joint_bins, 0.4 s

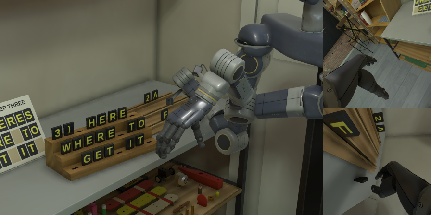R joints 50 13 21 107 -53 -86 -9, 51 -595 76, -72 2 -69, -3 -100 0, 9, tips 15 29 124, 16 63 125, 6 43 74, -10 40 66, -21 39 59. L joints -56 76 53 104 -60 -98 -32, 505 114 261, 0 0 -100, -100 0 0, 96, tips 15 12 123, 21 -106 124, 4 -106 125, -13 -107 122, -28 -104 102. Torso joints 562. Base. Camera 1078 1220 843, -40 -85 -36, -91 42 2

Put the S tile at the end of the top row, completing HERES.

134 100 134 161 182 155 89 31 128 128 128 128 128 128 128 128 127 128 128 127 128 128 128 128 128 128 128 128 128 128 255 128 128 128 128 128 128 128 128 128 128 128 128 128 128 128 128 128 128 128
